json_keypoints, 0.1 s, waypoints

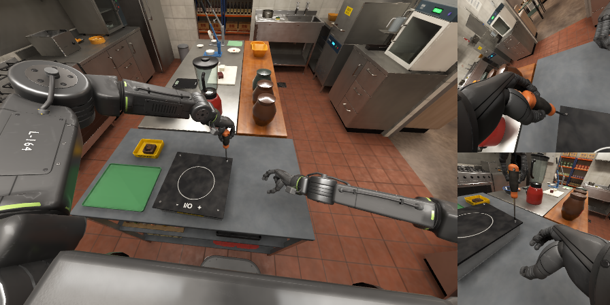R 417 -117 172, -10 51 -85, 98 21 1, 44, tips 13 11 105, 20 68 105, 6 68 105, -8 34 55, -18 33 50. L 573 63 260, -1 2 -100, -65 76 2, 26, tips 13 -19 104, 21 -56 105, 5 -57 106, -9 -36 47, -18 -35 43. Base. Head 6 52. Camera 130 7 722, 62 6 -78, 10 -99 0
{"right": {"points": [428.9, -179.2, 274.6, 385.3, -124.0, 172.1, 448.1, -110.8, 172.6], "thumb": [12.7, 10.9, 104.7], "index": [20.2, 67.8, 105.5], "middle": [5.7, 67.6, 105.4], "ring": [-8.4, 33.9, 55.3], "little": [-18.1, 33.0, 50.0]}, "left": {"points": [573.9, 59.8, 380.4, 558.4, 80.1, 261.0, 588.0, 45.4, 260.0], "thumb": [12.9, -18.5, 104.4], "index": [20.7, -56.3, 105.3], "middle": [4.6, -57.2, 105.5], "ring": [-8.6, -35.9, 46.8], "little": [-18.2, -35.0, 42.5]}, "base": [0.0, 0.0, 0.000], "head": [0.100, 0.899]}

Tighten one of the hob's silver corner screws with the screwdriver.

{"right": {"points": [429.0, -179.2, 274.5, 385.2, -124.0, 172.1, 448.5, -110.7, 172.6], "thumb": [12.0, 10.8, 104.8], "ring": [-8.5, 33.9, 54.5], "little": [-17.9, 33.0, 50.1]}, "left": {"points": [573.3, 60.5, 381.7, 558.5, 69.7, 261.9, 585.2, 52.9, 261.5], "thumb": [14.8, -38.9, 98.3], "index": [18.8, -47.4, 102.6], "middle": [5.1, -47.8, 101.7], "ring": [-8.7, -36.1, 46.5], "little": [-17.6, -34.0, 43.3]}, "base": [0.1, -0.8, 0.000]}
